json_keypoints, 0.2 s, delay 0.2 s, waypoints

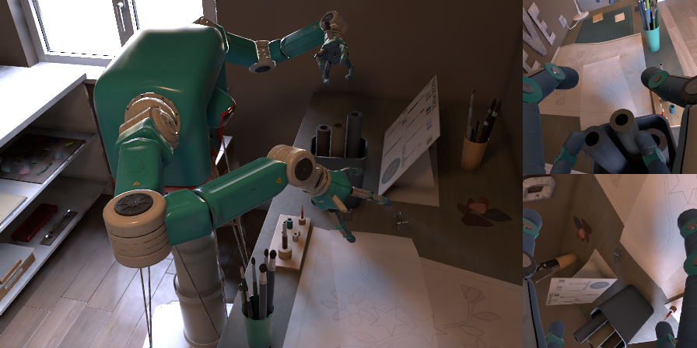R 458 -326 371, 61 36 -70, -78 43 -46, 126, tips 0 -73 123, 72 0 123, 0 73 123, -72 0 123. L 436 225 418, 0 -95 -31, -90 -14 41, 69, tips 0 41 123, 41 0 123, 0 -41 123, -41 0 123. Base. Camera 352 -1132 1031, -9 81 -59, 100 8 -4
{"right": {"points": [384.1, -369.2, 455.7, 514.5, -357.4, 404.8, 400.8, -294.3, 338.1], "thumb": [0.0, -72.7, 123.2], "index": [72.4, 0.0, 123.3], "middle": [0.0, 72.6, 123.3], "ring": [-72.3, 0.0, 123.2]}, "left": {"points": [435.7, 339.1, 455.6, 395.8, 219.1, 436.3, 476.0, 231.4, 399.5], "thumb": [0.0, 41.4, 123.2], "index": [41.1, 0.0, 122.8], "middle": [0.0, -41.1, 122.8], "ring": [-41.1, 0.0, 122.8]}, "base": [0.0, 0.0, 0.000]}

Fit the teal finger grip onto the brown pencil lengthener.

{"right": {"points": [384.9, -370.2, 455.9, 514.9, -358.6, 404.0, 401.0, -295.3, 338.1], "thumb": [0.0, -72.5, 123.2], "index": [72.3, 0.0, 123.3], "middle": [0.0, 73.4, 123.8], "ring": [-71.5, 0.0, 123.5]}, "left": {"points": [451.2, 251.7, 442.6, 399.4, 136.8, 419.6, 473.5, 148.5, 370.0], "thumb": [0.0, 42.1, 122.9], "index": [41.5, 0.0, 122.8], "middle": [0.0, -41.5, 122.8], "ring": [-41.5, 0.0, 122.8]}, "base": [-0.3, 0.0, 0.000]}
